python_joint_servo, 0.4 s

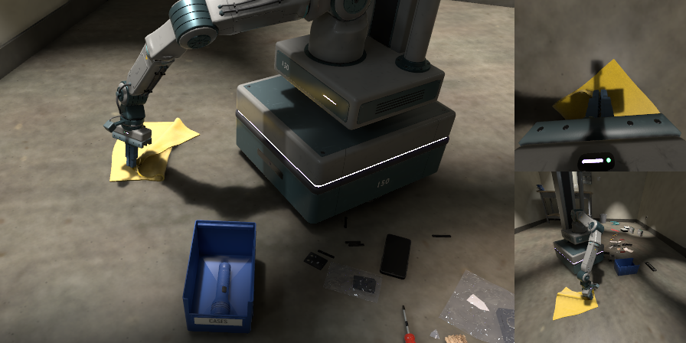R joints 9 92 -36 72 -93 -43 -116, 578 -263 44, 19 12 -98, 51 -86 -1, 3. Torso joints 19. Camera 887 943 1000, -41 -65 -63, -86 51 3
arm.servo_j([0.159, 1.604, -0.626, 1.251, -1.615, -0.758, -2.029])
arm.gripper.move(0.003)
torso.move(0.019)

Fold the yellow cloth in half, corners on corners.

arm.servo_j([0.173, 1.637, -0.654, 1.150, -1.662, -0.784, -1.939])
